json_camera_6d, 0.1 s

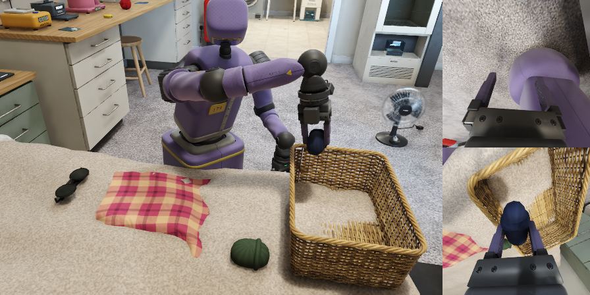R 227 -20 810, 16 91 39, 88 5 -47, 39. L 226 127 1299, -2 86 51, -82 28 -50, 68. Camera 1148, 2 -86 -51
{"right": {"position": [0.227, -0.020, 0.810], "rotation": [0.445, -0.416, 0.793, 0.881, 0.046, -0.470], "gripper": 0.039}, "left": {"position": [0.226, 0.127, 1.299], "rotation": [0.571, 0.426, -0.701, -0.820, 0.279, -0.499], "gripper": 0.068}}

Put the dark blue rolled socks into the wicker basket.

{"right": {"position": [0.252, -0.004, 0.825], "rotation": [0.316, -0.426, 0.848, 0.932, -0.027, -0.361], "gripper": 0.030}, "left": {"position": [0.226, 0.127, 1.299], "rotation": [0.571, 0.426, -0.701, -0.820, 0.279, -0.499], "gripper": 0.068}}
